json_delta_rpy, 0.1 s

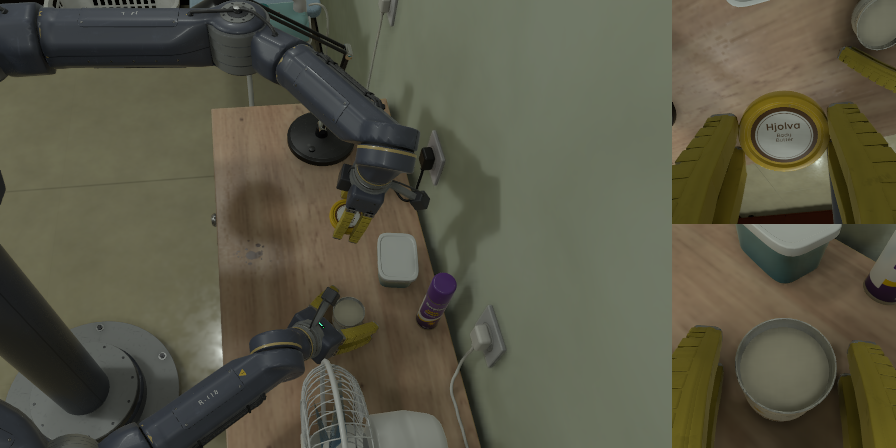R 747 106 26, 44 71 -55, 85 -53 0, 86. L 706 209 214, -18 11 -98, 5 -99 -12, 62. Camera 749 -390 1093, -6 55 -84, 98 21 7

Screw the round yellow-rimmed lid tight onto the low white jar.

{"right": {"position": {"x": -5.2, "y": -10.2, "z": 2.0}, "rotation": {"roll": 0.5, "pitch": 0.1, "yaw": 0.0}}, "left": {"position": {"x": 1.8, "y": -3.8, "z": -3.0}, "rotation": {"roll": 0.1, "pitch": -1.0, "yaw": 3.0}, "grip": 0.45}}
